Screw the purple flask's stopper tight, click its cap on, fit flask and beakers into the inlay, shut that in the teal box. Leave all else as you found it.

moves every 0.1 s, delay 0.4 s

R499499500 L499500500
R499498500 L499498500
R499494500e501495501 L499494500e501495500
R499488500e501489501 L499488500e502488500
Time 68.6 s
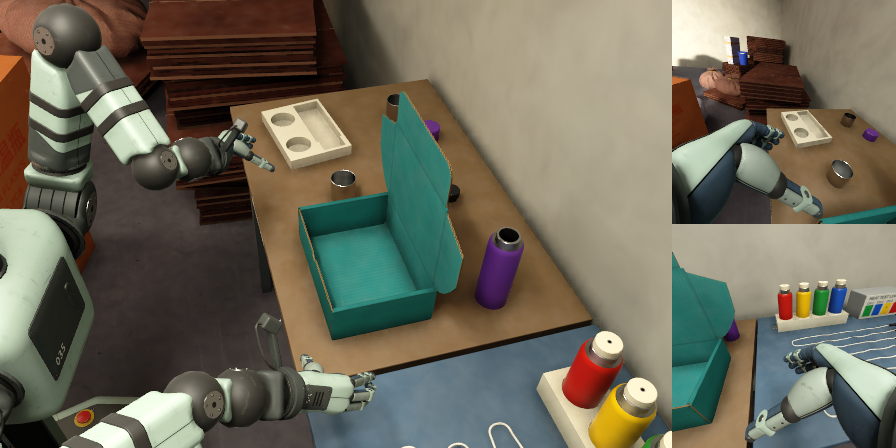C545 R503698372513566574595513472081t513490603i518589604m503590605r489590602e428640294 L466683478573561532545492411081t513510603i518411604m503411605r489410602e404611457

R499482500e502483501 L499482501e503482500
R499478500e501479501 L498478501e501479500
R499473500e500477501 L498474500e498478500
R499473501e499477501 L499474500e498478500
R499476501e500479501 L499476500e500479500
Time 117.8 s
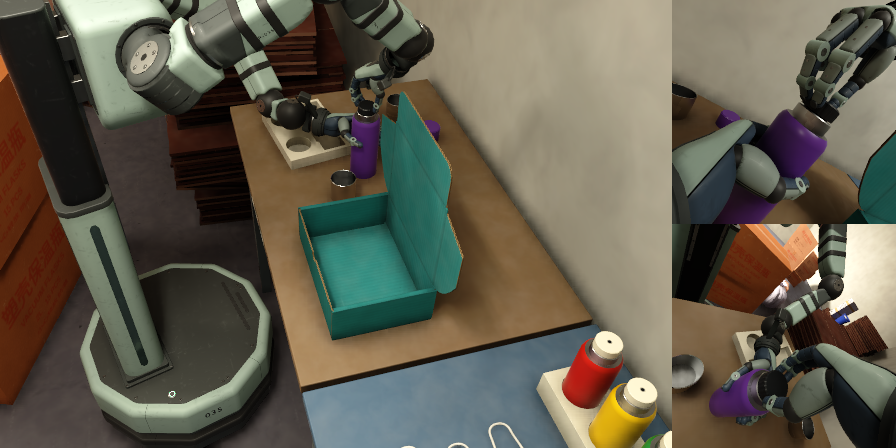C545 R519688526500600500441500581030t511518604i519561605m504560604r492536547e495592473 L520708523554507416416500446042t513488604i517433604m504434604r489432602e438669590

R499499500500555500500
R499499500500553500500
R498499500500552500500e484489535
R498499500499550500500e491498532
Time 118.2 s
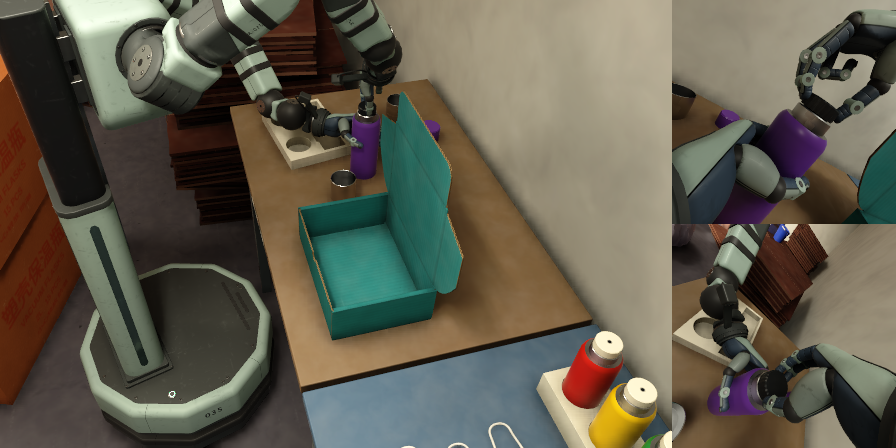C545 R519688526499600500516500599030t511519604i519561605m504560605r492536547e489583468 L521708523554507416416500446042t513488604i517433604m504434604r489432602e438669590

R498499500500550500500e490503540
R499499500500551500500
R499499501499553500500
R498500501499554499500
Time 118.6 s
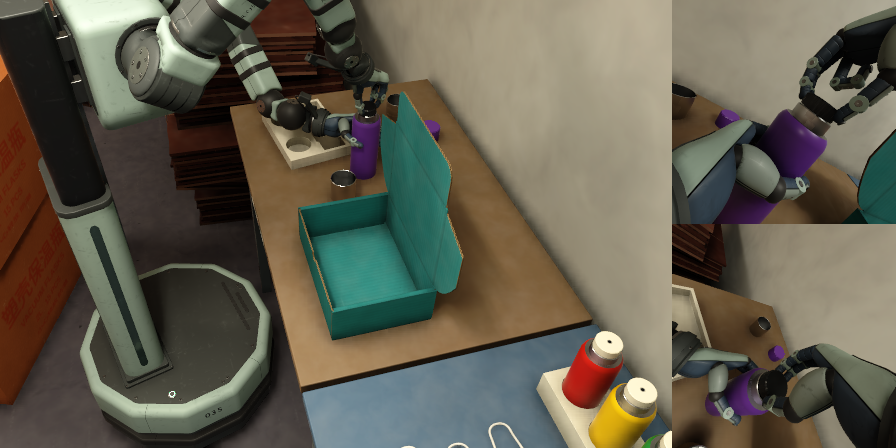C545 R519688526499600500580501561030t511519604i519561605m504560605r492536547e483579479 L520708523554507416416500446042t513488604i517433604m504434604r489432602e438669589

R498500500500554499500e496521536
R499499499500540499500t510539481m500480491r500501500
R499499498500518500500
Rt516538482m499478491
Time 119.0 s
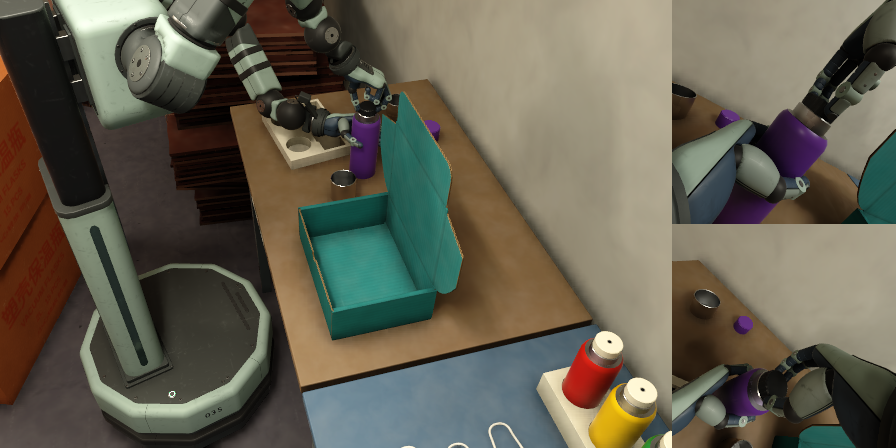C545 R519688526499600500600501491029t509519604i520561605m504561605r492536547e476582500 L520708523554507416416500446042t513488604i517433604m503434604r489432601e438668590

R498499498
R499499499500501500500t518539481
R499500499500517500500
R500500499500537501500
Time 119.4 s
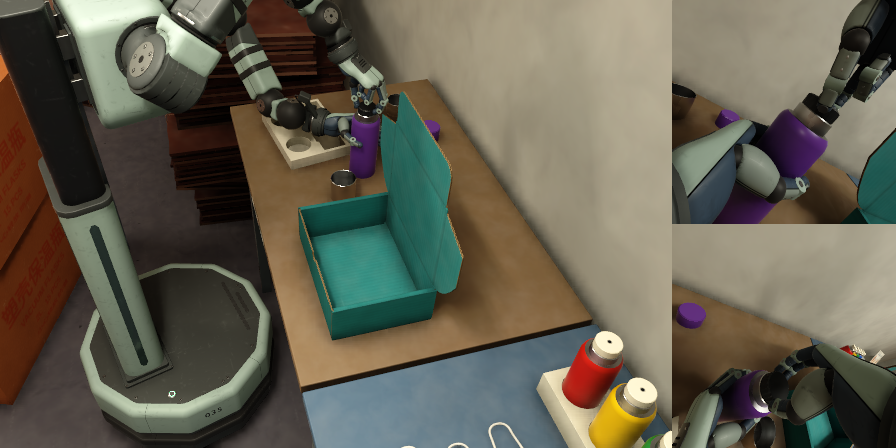C545 R519688527500600500586500449028t504520603i520560605m506562605r492536547e477586505 L520708523553507416416500447042t513488603i517433604m504434604r489432601e438668590

R499500499500535501500t518540480i497478492
R499500499500519500500 Li500522496r500508499
Rt523537482i496480493m500481492
Rt525536483i495482494m500482492
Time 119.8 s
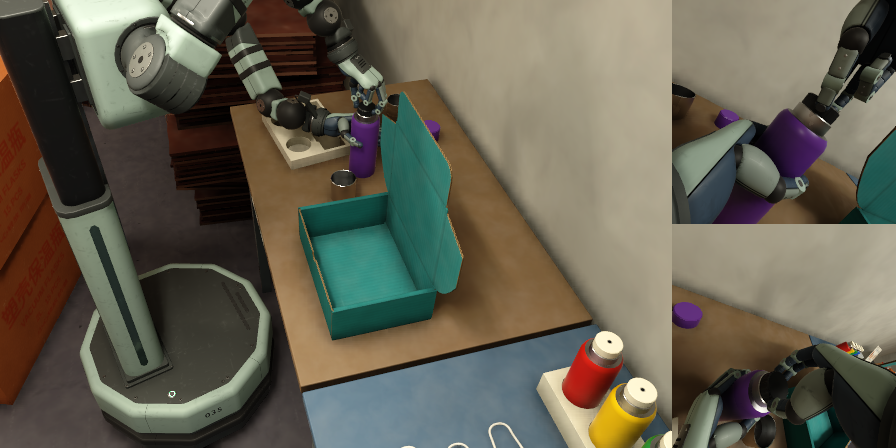C545 R519687526500600500577500436028t505520603i521560605m505561605r492537547e477589508 L520708523553507416415500447038t513485603i517434604m504436604r489433601e438668590

Rt521534486i496483494m499484493
Rt512516497i497492498m499492498
Rt499500500i500499500m499500500
Ri500501500m500501500
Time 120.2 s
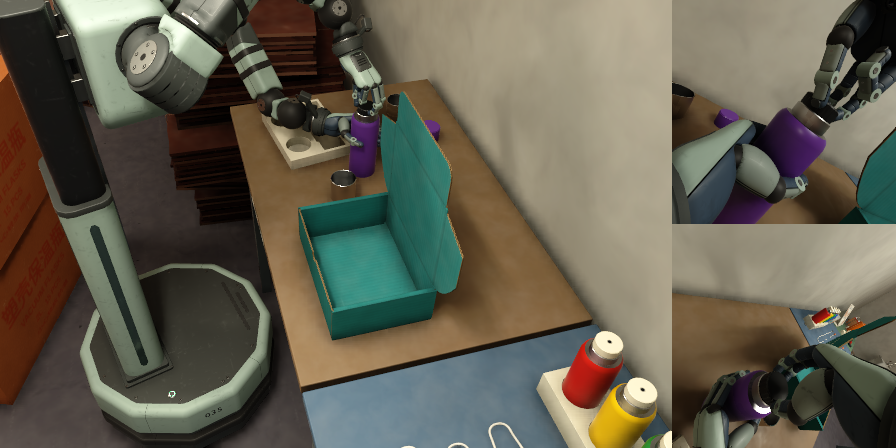C545 R519688526500600501560500420026t501521603i522558605m505560605r492537547e477591510 L520708523553507415415500447038t513486603i517434604m504437604r489434601e438668590

Rt500500499
Rt501500500i499501500m500502500
R499499500t500499500i499502500m500503500
Rt502495500i499506500m500506500r500499501
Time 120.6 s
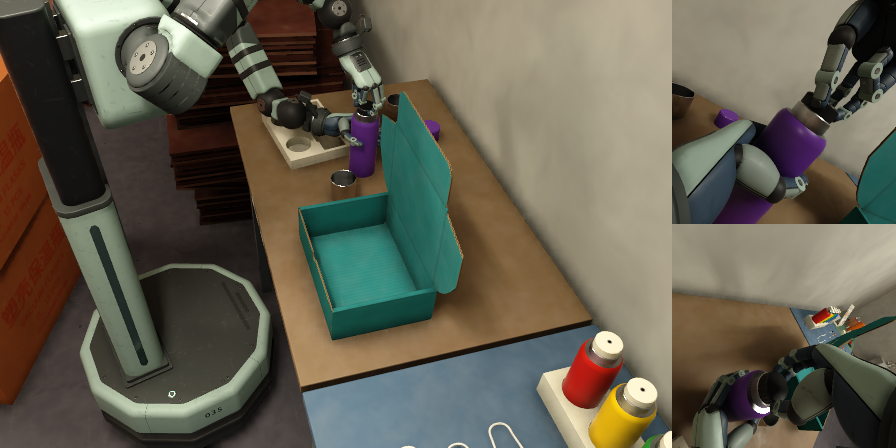C545 R519687526500600501559500420029t500519603i523559605m505560605r492537547e477592510 L520708523553507415415500447038t513486603i517434604m504437604r489434601e438668590

Rt507491501i499509500m500508500r500499504 Lt502465489r501508498
Rt509490501i499511500m500510500r500499504
Rt508490501i499510500m500510500r500499505
Rt505494501i499506500m500506500r500499504
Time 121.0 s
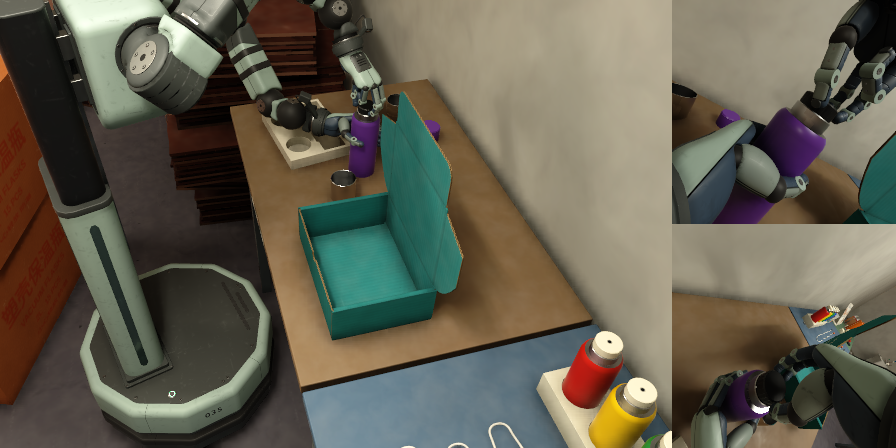C545 R519688526500600500559500419034t501517603i522562605m505564605r492536547e477592510 L521708524554507416416500446038t514485603i517434604m504437604r489434601e438668590

Rt503497501i499502500m500502500r500499504
Rm500499500
hold
Rt501500500
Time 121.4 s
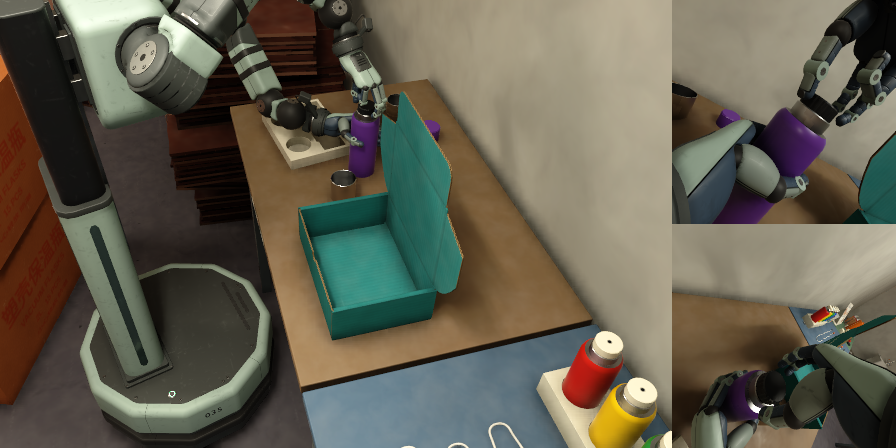C545 R519687526500600500559500419057t510505604i521574605m505575605r492535553e477592510 L521708524554507416416500446038t514486603i517434604m504437604r490434601e438668590

hold
R499497499500492500500
R499493499500480500500
R499488499500473500500 L498499500
R499484499500472500500 L497500500499500499500t501465489i500521497
R500483500500472500500 L497500501498500498500
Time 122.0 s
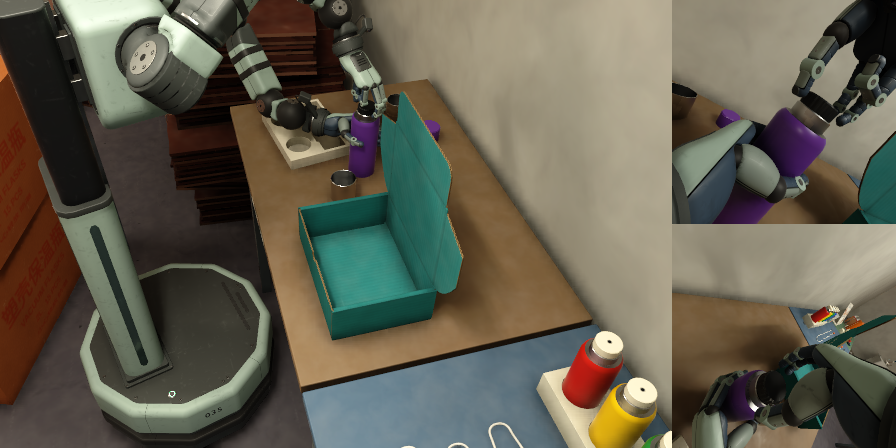C545 R519687526500600500559500420058t512504605i520575605m505574605r492534555e477591509 L521708524554507416416500446038t514486603i517434604m504437604r490434601e438668590

R502485502500472499500t500499500i500501500m500501500 L497500501498500498500
R512488511498473499500t500496500i500504500m500504500 L498500501499500498500
R525491522497473499500t500492500i500507500m500508500
R536495532496474498500t500492500i500508500m500508500
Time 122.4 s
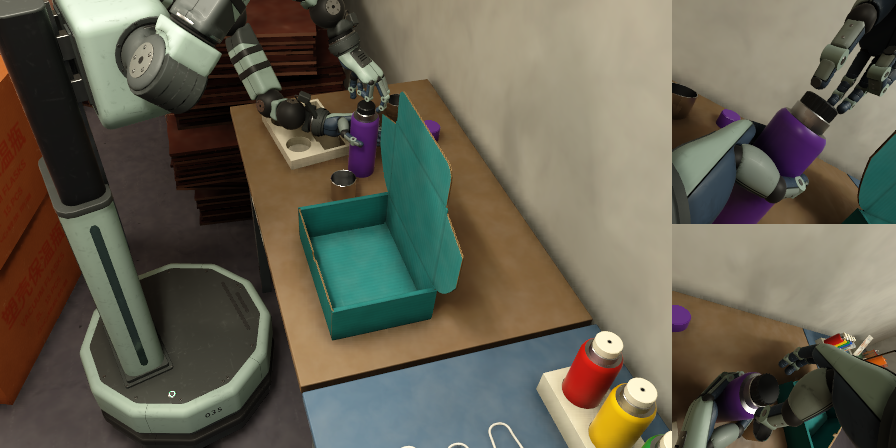C545 R519682526499600500585501447058t512504605i520575605m505574605r492534555e474582502 L520708524554505416416500446038t514485603i518434604m504437604r490434601e437669589

R542498537495474498500
R544499539495473498500
R544500539495473498500
R541503536496473497500
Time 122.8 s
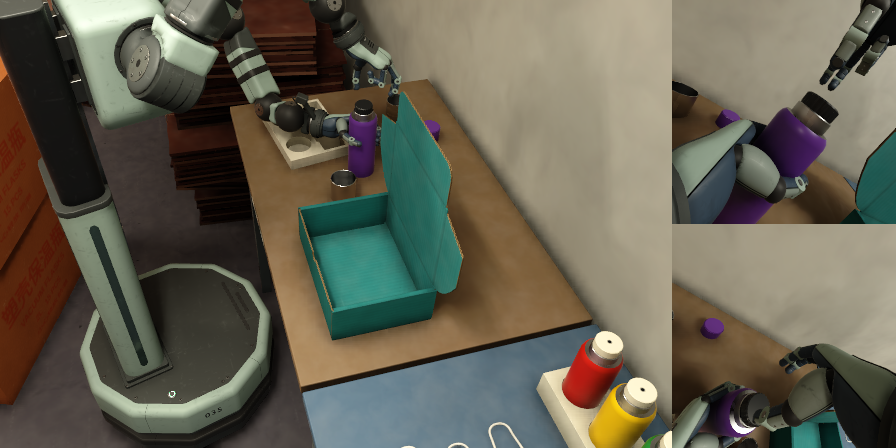C545 R526678532501600498599499484069t512499605i520580605m505580605r492534555e475581500 L519708524554503416416501446038t513485603i518434604m504437604r490434601e437670589

R537507533496473497500
R532514529496473498500
R527523525495473498500
R518535517495473498500
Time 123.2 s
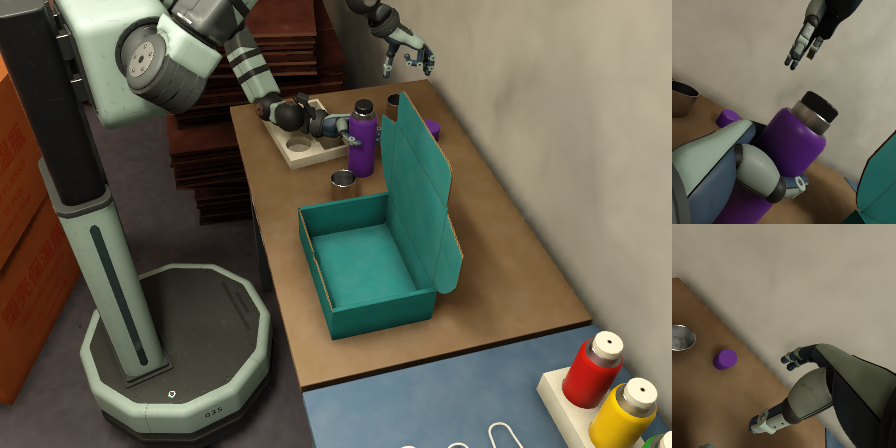C545 R545678548505599491597497523076t512495605i520584605m505583605r492534555e481591504 L520708524554503416416501446038t513486603i518434604m504437604r490434601e437670589

R510547511496473497500
R504555504496473498500
R500557501496474498500
R498541499497481498500
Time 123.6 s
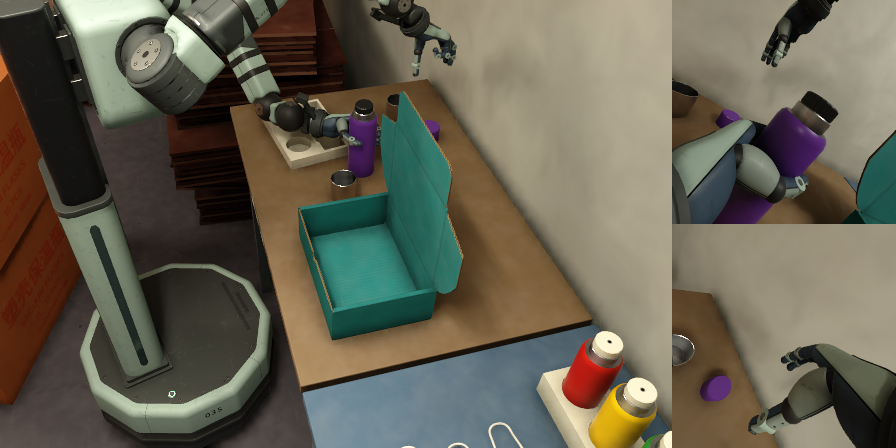C545 R559686560512598487581497558076t512495605i520584605m505583605r492534555e489605508 L520708524554503416416501446038t513486603i518434604m504437604r490434601e437670589

R498519499499491499500
hold
hold
R498499499
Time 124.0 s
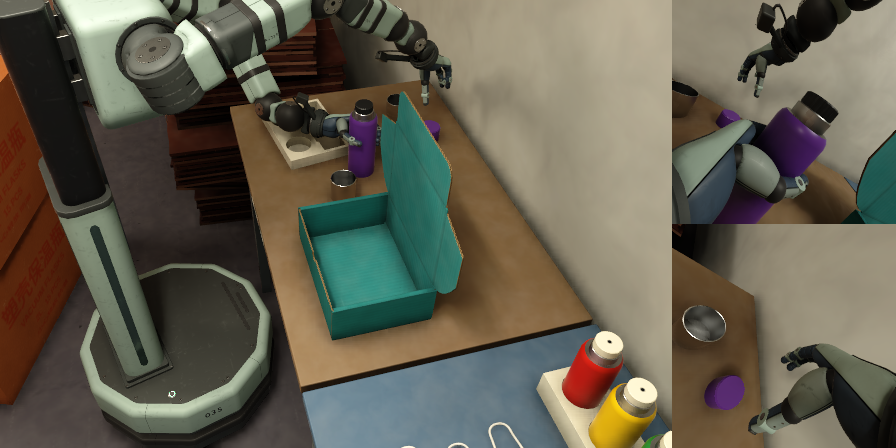C545 R561708562520597487553501585076t512495605i520584605m505583605r492534555e494622507 L520708524554503416416501446038t513485603i518434604m504437604r490434601e437670589

hold
R498503499
R496515499
R495526499
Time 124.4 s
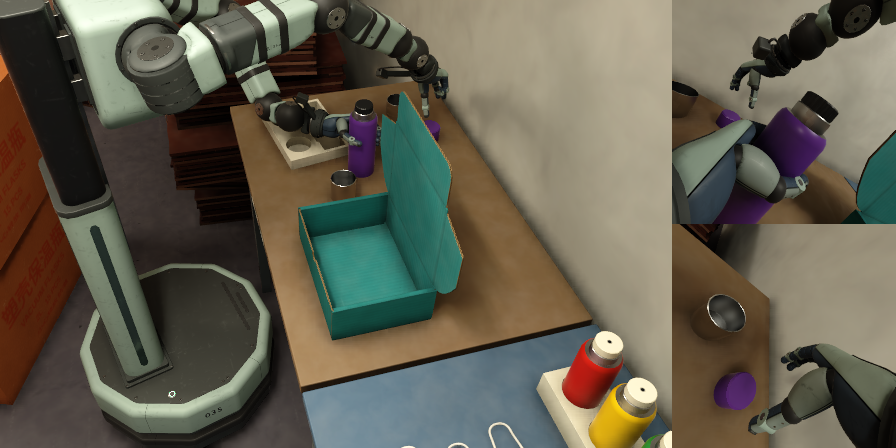C545 R561710562521597488550500587076t512495605i520584605m505583605r492534555e495623507 L520708524554503416416501446038t514486603i518434604m504437604r490434601e437670589

R497527498
R499522498t500502500i500497500m500497500
R500516498t500504500i500494500m500495500
R500513498t500504500
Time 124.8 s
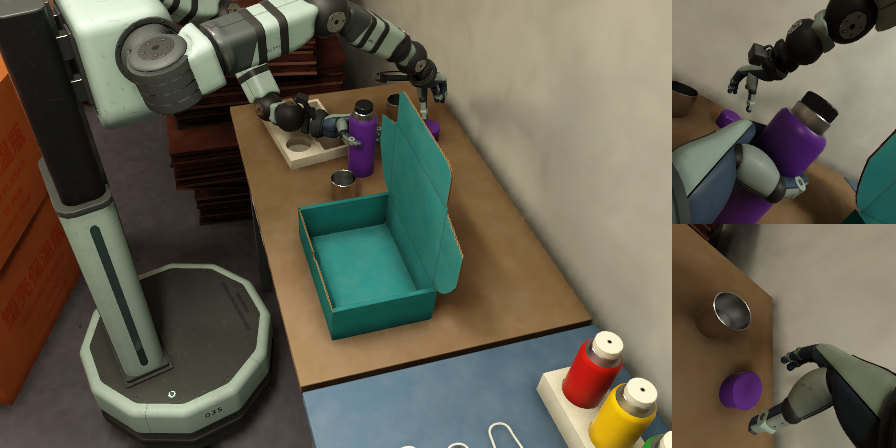C545 R560716561521597488550501587076t512495605i520584605m505583605r492534555e495628508 L520708524554503416416501446038t514486603i518434604m504437604r490434601e437670589

R499510498t500504500i500496500m500495500
R499508498t500505500i500495500m500494500 Lt500465490i499522496
R500504499t500508500i500494500
Rt500509500i500494500m500495500
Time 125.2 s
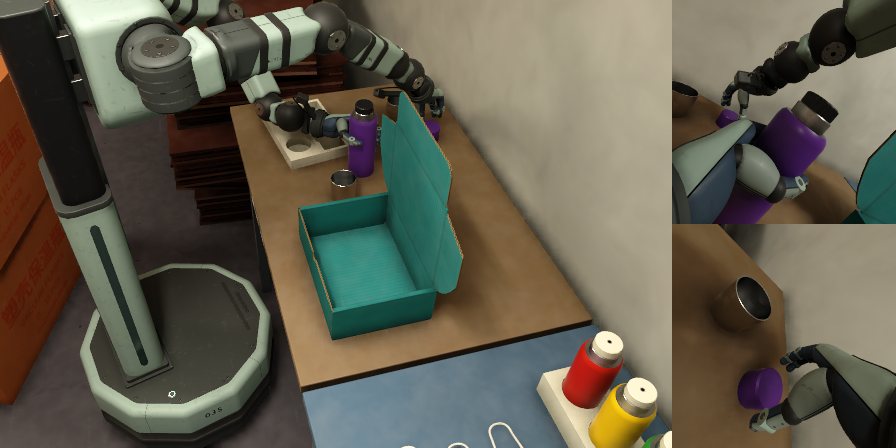C545 R561725561521597488550500587068t512499605i520579605m505579605r492534555e495635508 L520708524554503416416501446038t513486603i518434604m504437604r490434601e437670589

Rt500503500i500494500m501495500
Rt500503500m501495500
Rt500505500i500497500m500497500
Rt501523496i499489499m500490498r500500498
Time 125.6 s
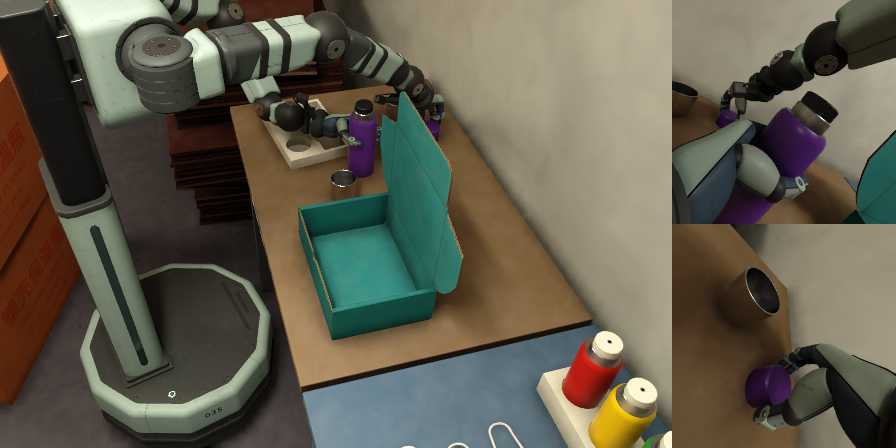C545 R561727561521597488550501587054t512506605i520572605m505573605r492534555e495638508 L520708524554503416416501446038t513486603i517434604m504437604r490434601e437670589

Rt503538489i498481497m499483495
Rt504538488i498480496m499482494r500500498
Rt503528493i498485498m500487497r500500498
Rt502519497i499489499m501491498r500500498
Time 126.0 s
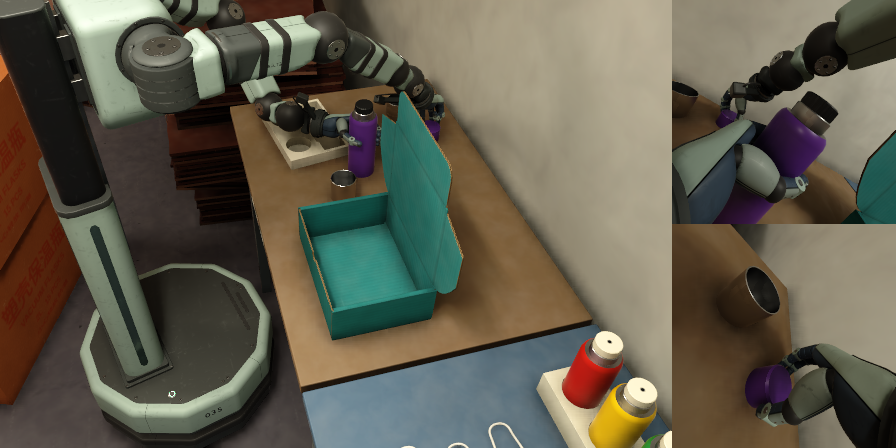C545 R561727561521597488550500587046t512510605i520569605m505569605r492534555e495638508 L520708524554503416416501446038t513486603i517434604m504437604r490434601e437670589

R498500500t501511498i499493499m501495499r500500498
Rt500507499i499495500m500497500r500500498
Rt500504500i499497500m500498500r500500498
R499496499t500502500i499498500m500499500r500500498
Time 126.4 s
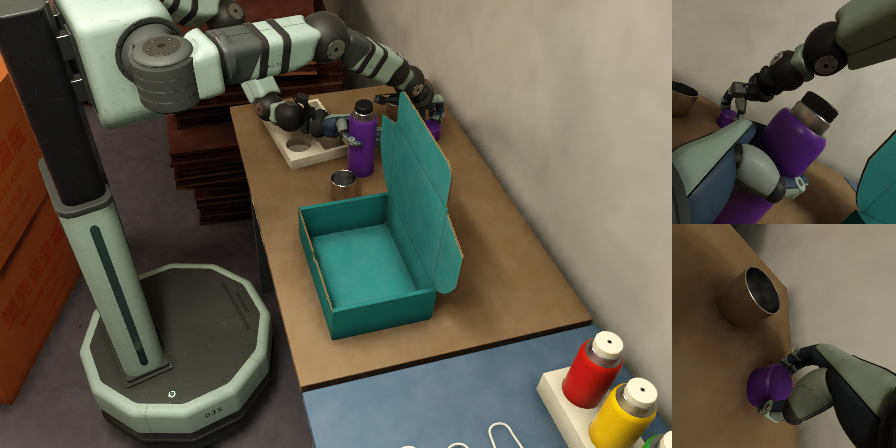C545 R561727561521597488550500587045t513512605i520569605m505569605r492534552e495638508 L520708524554503416416501446038t513486603i517434604m504437604r490434601e437670589

R499485499t500501500i500498500m501500500r500501498
R499472499t500504500i500497500m500499500r500501499
R499461499t501509500i499495500m500496500
R498454499t501514499i499493500m500494499r500501499
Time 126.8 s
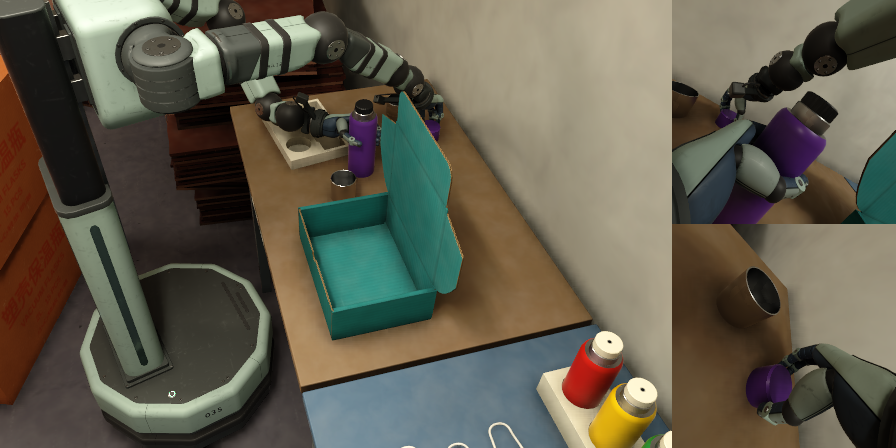C545 R561727561521597488550501587048t512509605i520569605m505569605r492534550e495638508 L520708524554503416416501446038t513486603i517434604m504437604r490434601e437670589

R499447499
R498444499t501514498i499491499m500493499e496460492
R496442497t501512499i499492499
R492444494499499500500t500510499i499493499m500495499r500500499
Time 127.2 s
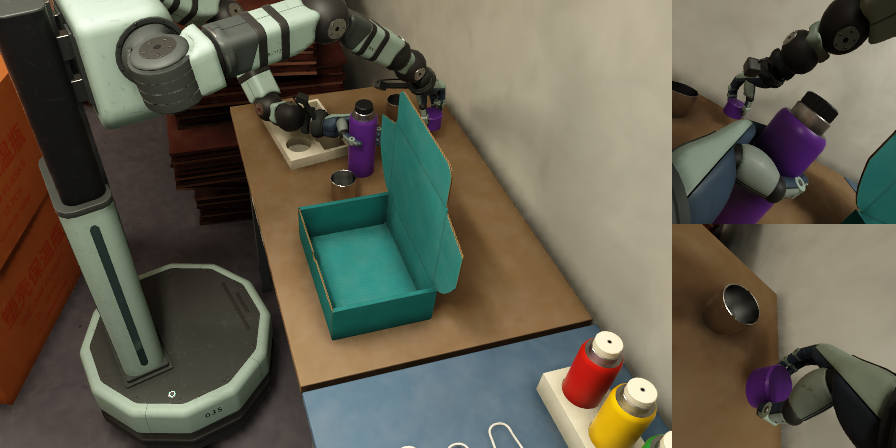C545 R561712561521597488550500587046t512510605i520569606m505569605r492535548e495623507 L520708524554503416416501446038t513486603i517434604m504437604r490434601e437670589

R484450487499496500500t500508499i499495499m501496499
R475459481500490500500t500506500i499496500m501497500
R469471475500483500500m500498500r500500501
R465483471500478500500r500500502
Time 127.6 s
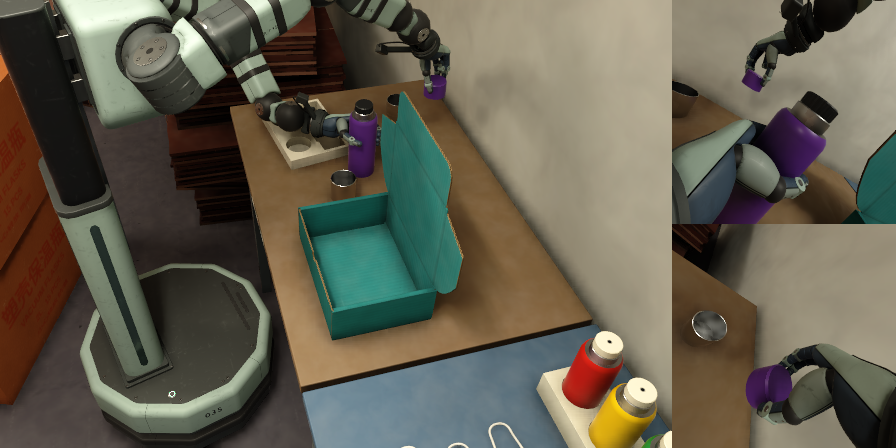C545 R559689560521597488549500587046t512510605i520568605m505568605r492536547e492605503 L520708524554503416416501446038t513486603i517434604m504437604r490434601e437670589

R459491466500475500500t501509499i500495499m500496499r500499502
R456497464499475500500t501515498i499492499m500494499
R454499463499476500500t501519497i499490499m500491498
R453500463499476500500t501516498i499492499m500493499r500501499
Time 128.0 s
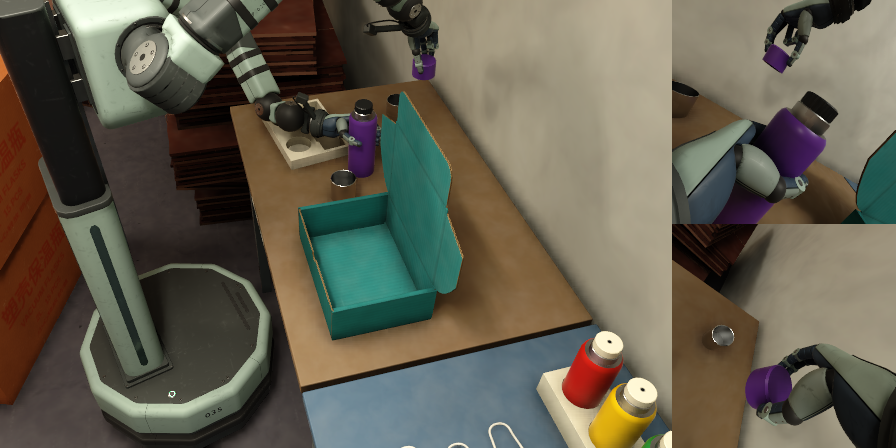C545 R547676551523597493529500596047t512509605i520568606m505569605r492536548e487587493 L520708524554503416416501446038t513486603i517434604m504437604r490434601e437670589

R453500463500476501500t501511499i499493500m500495499e494488469
R459500467500478501500t501508499i499495499m501497499r500501498e495492473
R476500481499487500500t500505500i499496500m501498500r500500499e498496486
Rt500504500i499497500r500499501e501500498
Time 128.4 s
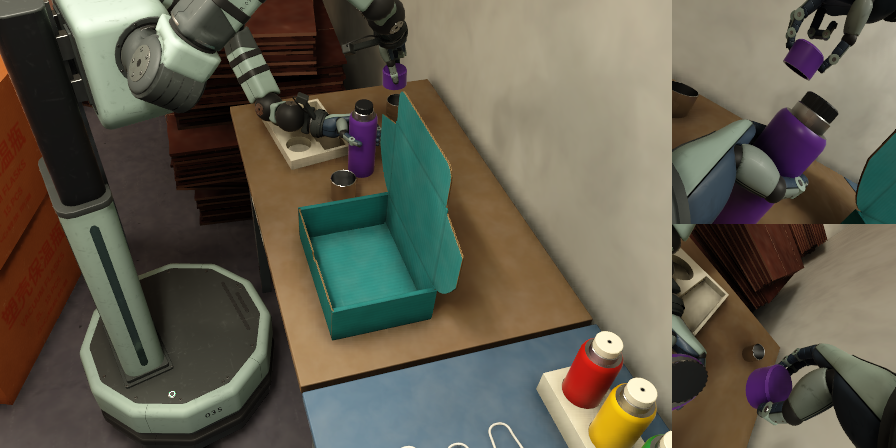C545 R528675536525597501495500600046t512510605i520568605m505568605r492535549e482578480 L520708524554503416416501446038t513486603i517434604m504437604r490434601e437670589

Rr500499502
R500501500500500501500t500507500i500496500r500499502
Rt501512499i500494499m500495499r500500501
Rt501517498i499492499m500493498r500501499
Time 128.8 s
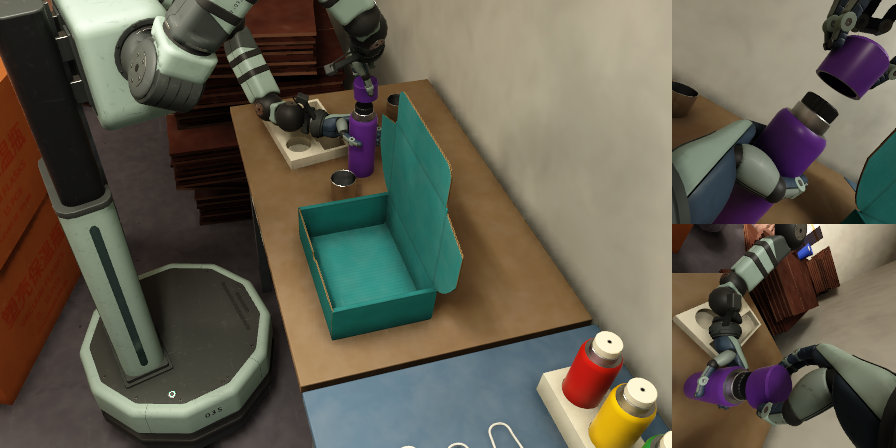C545 R517675528524597506474500597047t512509605i520568605m506569605r492536547e480575473 L520708524554503416416501446038t513486603i517434604m504437604r490434601e437670589

R499499500t501516498
Rt501514498m500494499
R499503501500500502500t502526495i498486498m500488498
R500507500499500505500t504540487i498479495m499481494
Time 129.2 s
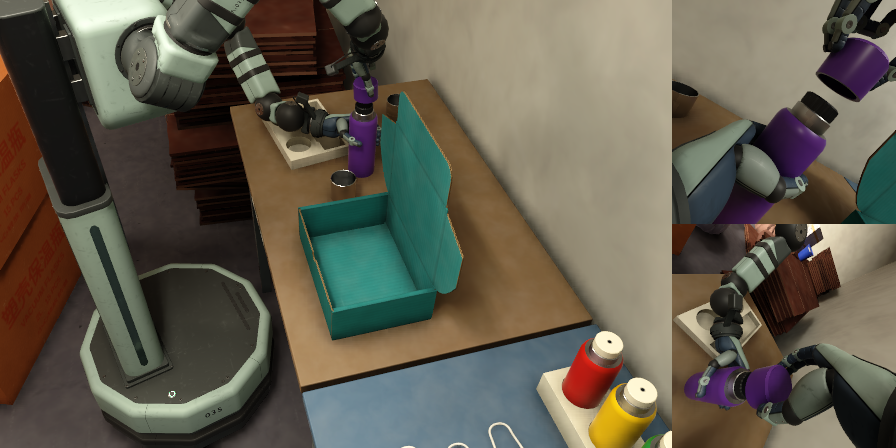C545 R517675528523597506474500597046t512509605i520568605m506568605r492535549e481576472 L520708524554503416416501446038t513486603i517434604m504437604r490434601e437670589

R500510500499500507500t505543484i498477494m499479493
R500510500499500506500t505544483i498476494m500478493r500500499
R499510500m500479493
R498508501500500501500t504541485i497478495m500480494
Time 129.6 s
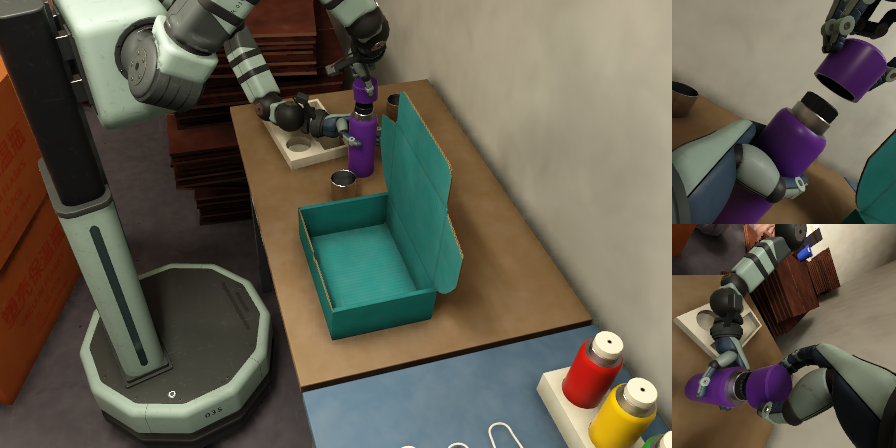C545 R517677528520598506474500597045t512510605i520567605m505567605r492536548e483577472 L520708524554503416416501446038t513486603i517434604m504437604r490434601e437670589

R498508501t503535489i497481496m500483495
R499508500t502527494i497485498m500487497
R499508500t502520497i498489499m501491499
R499507500t501517498i498490499m501492499
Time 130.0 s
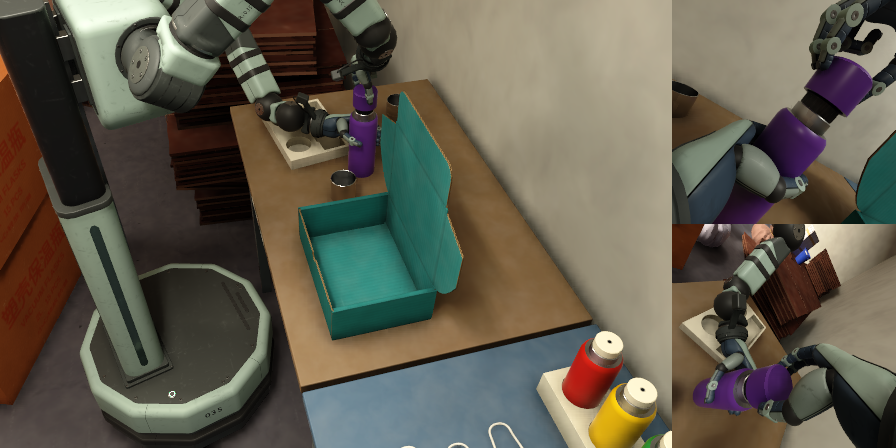C545 R517681528514599505474499597044t512511605i521567605m505567605r492536547e486580473 L520708524554503416416501446038t513486603i517434604m504437604r490434601e437670589

R499508500t502529493i498483497m500486496
R499508500t505543484i498476494m500479493
R499507500t505544483m500478493
R499507500t505545483i497475494m500478493
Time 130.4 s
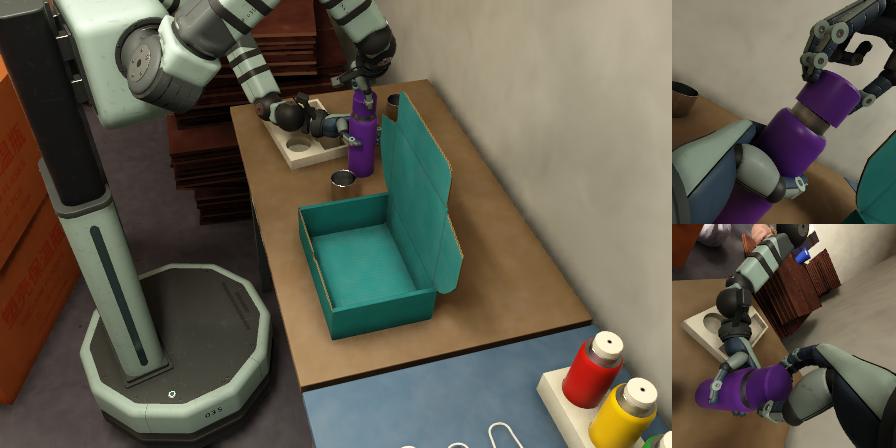C545 R517685528514599505474499597045t512510605i520568605m505568606r492536547e488583474 L520708524554503416416501446038t513486603i517434604m504437604r490434601e437670589

R499509499
R499511498
R500512497
hold
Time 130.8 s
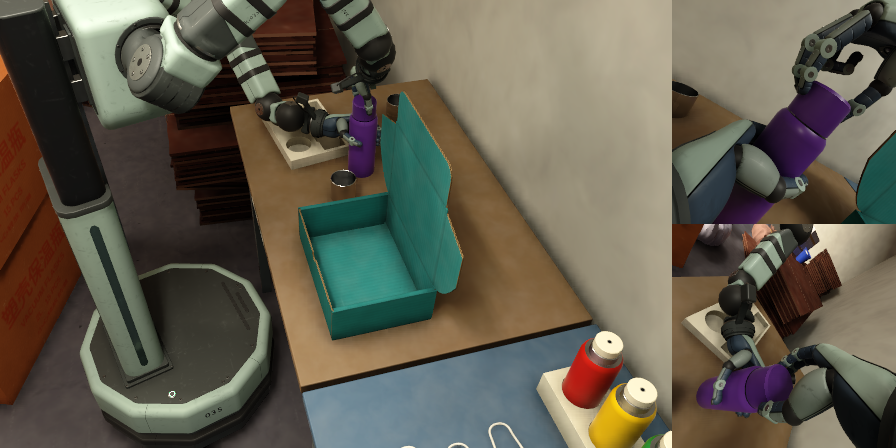C545 R517687528514599506474498597044t512511605i521567605m506567605r492536547e490584475 L520708524554503416416501446038t513486603i517434604m504437604r490434601e437670589

hold
hold
R500512496
R500513496
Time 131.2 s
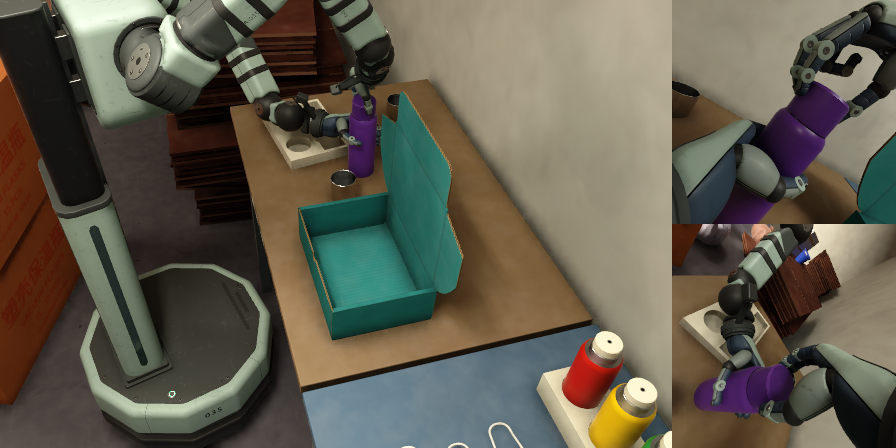C545 R517688529515599506474498597044t511511605i520567605m505567605r492536547e490585475 L520708525554502416416500446038t513485603i517434604m504437604r490434601e437670589

R500515496
R500516496
R501516495
hold
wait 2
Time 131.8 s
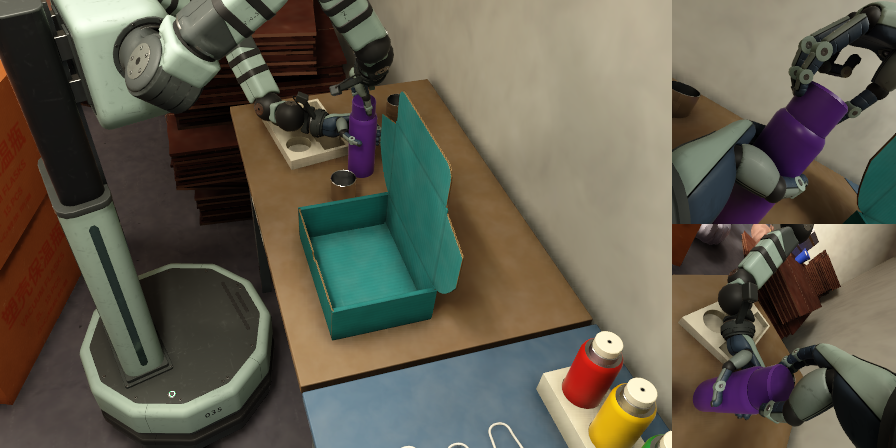C545 R517688529515599507474497597044t511511605i520567605m505567605r492536547e490585475 L520708525554502416416500446038t513485603i517434604m504437604r490434601e437671589

R500515495
R500511497
R500507498
R499503500
R499500501 Lt500473494i501516498m500507498r500506499
R499499501 Lt499491499i500506500m500502499r500502500
R499499501 Lt499500500i499500500m500499500r500499500
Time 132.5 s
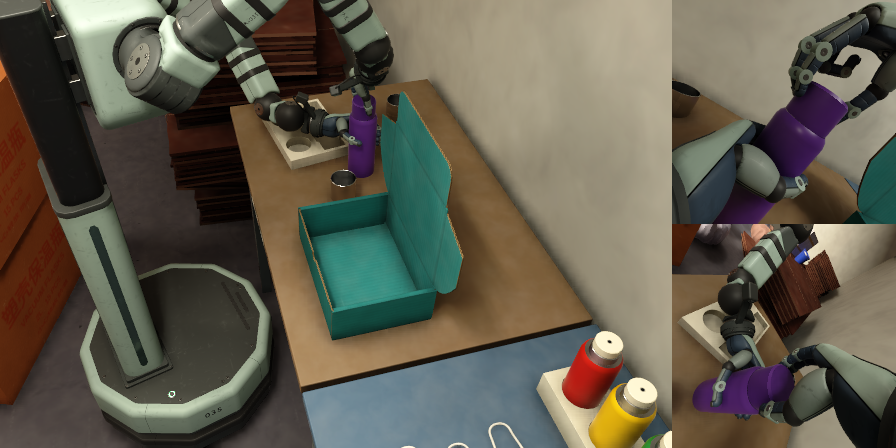C545 R517688529515599506474498597044t511511605i520567605m505567605r492536547e490585475 L520708525554502416416500446038t513485603i517434604m504437604r490434601e437671589

R498498501 Lt499500500i499500500
Rt504536490i498482497m499483496 Lt499500500i500501500m500499500r500499500
R499498500t501513499i499494500m500494499 Lt500499500i500501500m500499500r500499500
R499498500t499500500i499500500m501500500 Lt500501500i500499500m500497500r500497500
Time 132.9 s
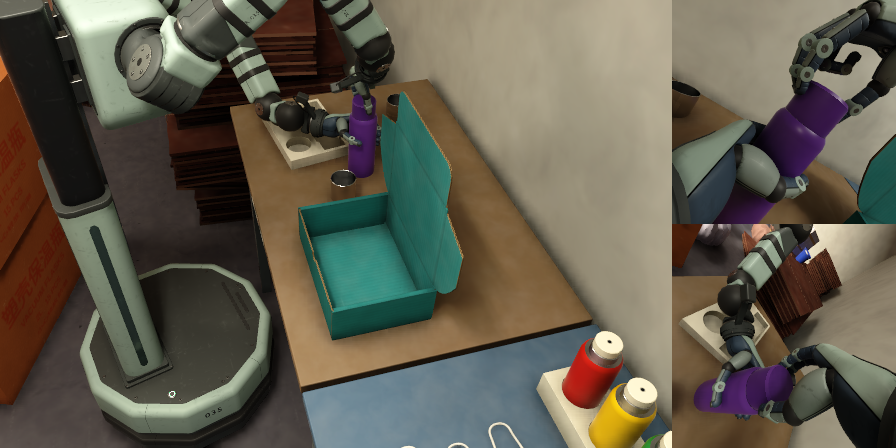C545 R517688529514599505474499597044t511510605i520566605m505567605r492536547e490585476 L520708525554502416416500446040t514487603i517433604m504436604r490434601e437670589

Rt499500500i500501500m501501500 Lt500506501i500494501m500493501r500493500
Rt499500500 Lt499511501i501489501m500489501r500491500
Ri500501500m500501500 Lt499515500i501486500m500487500r500489501
Rt500499500i500503500m500503500 Lt500510500i501486499m500489500r500491501
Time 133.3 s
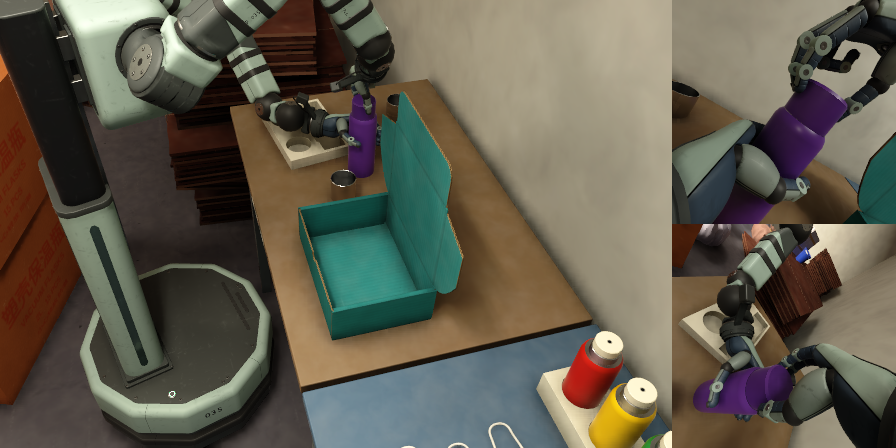C545 R517687529514599505474499597046t512509605i521567606m505567605r492536547e489584476 L520708524554503416416501446044t513489603i517431604m504435604r490432601e437670589

Rt500496499i500506500m500507500r500499502 Lt500505500i501493499r500494500
Rt501493499i500509500m500510500r500498505 Li500501500
Rt501491499i499510500m500511500r500498505 Li500504501
Rt501492500i499511500m500511500r500499505 Li500504501
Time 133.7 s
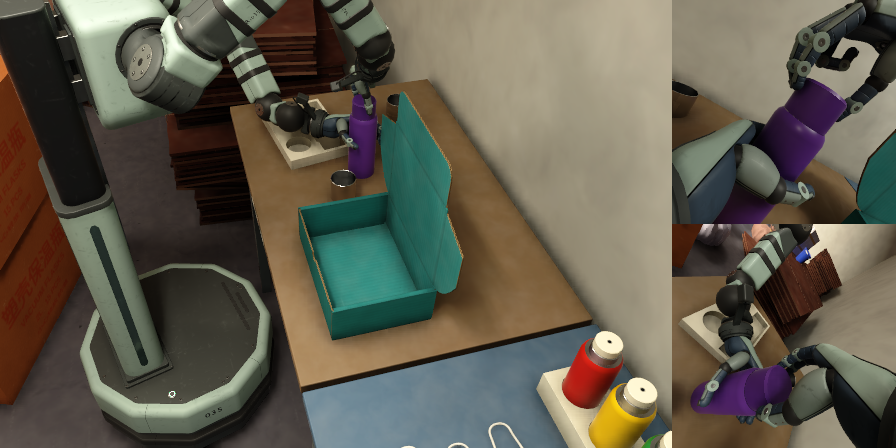C545 R517687530514599505474499597049t511507605i521569606m506569605r492536547e489584476 L520708524554503416416501446069t512501604i517417605m504422605r489421602e437670589

Rr500500504
Rm500503499
Ri500499499
Rt500501500i500498500m500498500
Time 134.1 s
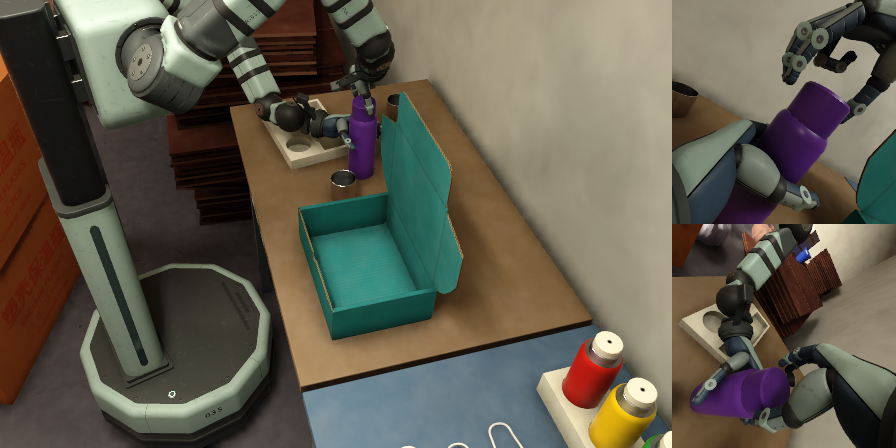C545 R517687530514599505474499597068t512499604i520579606m506580606r492534552e489584476 L520708524554503416416501446075t512504604i518415605m503418605r489417602e437670589

hold
L499499501
Ri500499500 L496499504
L494499507
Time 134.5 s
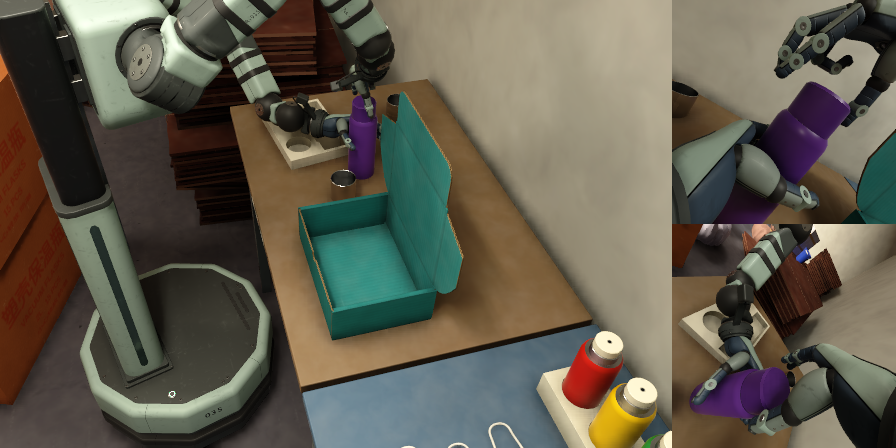C545 R517687530514599505474499597077t513495604i520583606m506585605r492534555e489584476 L520708524554503416416501446074t512504604i518417605m503418605r489417602e437670589

L493499509
R498498500 L492499509
R498491500 L492499508
R498482500t500498500i500502500m500501500 L493499507t500497500i500501500m500502500r500502500
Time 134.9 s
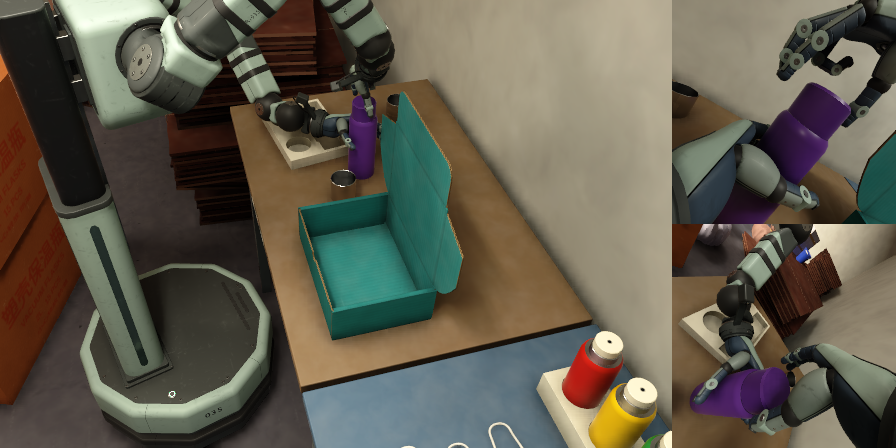C545 R517687529514599505474499597074t513496604i520583606m506583605r492534555e489584476 L519708525554503416416501446074t512504604i518417605m503418605r489417602e436670590

R497478498t500497500i500503500m500502500 L495498505t500494500i500505500m500506500r500506500
R493480494 Lt500494500i500508500m500509500
R478486482500500498500 L499499500t500494500i500509500m500505500r500506500
R465493470501500495500 Lt500494500i500504500m500505500r500506500
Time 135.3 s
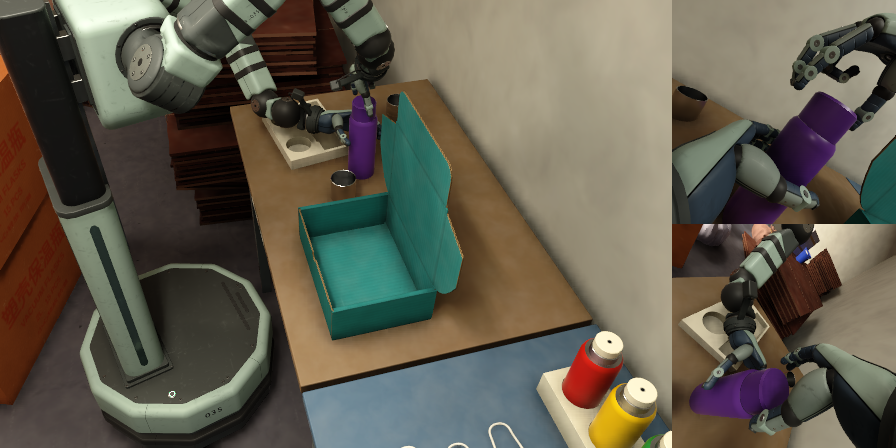C545 R517685530514599505474499597074t513496604i520582606m506583605r492534555e487582475 L517708528554503416416501446074t512504604i518417605m503418605r489417602e435669594

R462508463501500494500 Lt500498500i500499500m500501500r500505500
R469524462501500494500 Lt501482500i500507500m500505500r500505500
R485540468501500494500 Lt502466495i499519499m500509499r500505500
R500550476501500495500 L500498500t504455488i499525497m500514498r500507500
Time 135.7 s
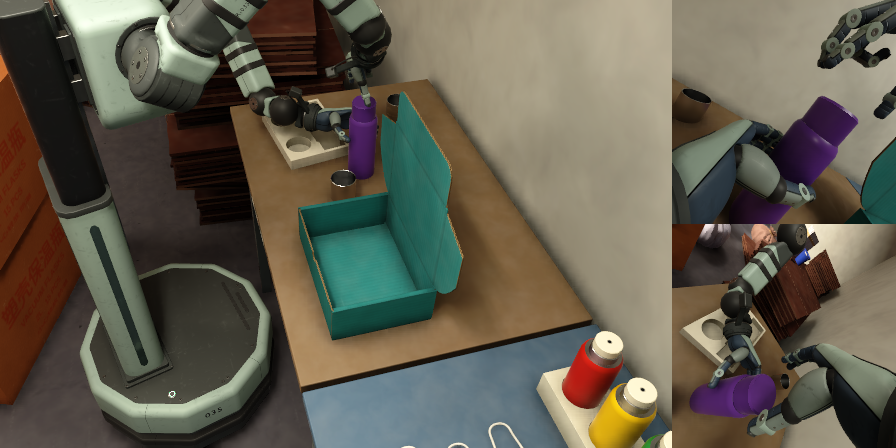C545 R511678525516599505474499597079t512493604i520585606m506585605r492534555e480574469 L516708530554503416416501446060t513498604i518426606m504425605r489424602e435669594

R509555482500500495500 L500488500t503457488e499494507
R510552484500500495500 L499477500t503458488m500514497
R505531490 L498470501t502463491i500522497m501513498
R500510496 L497468501501500501500t501470494i500518499m501510499r501505500
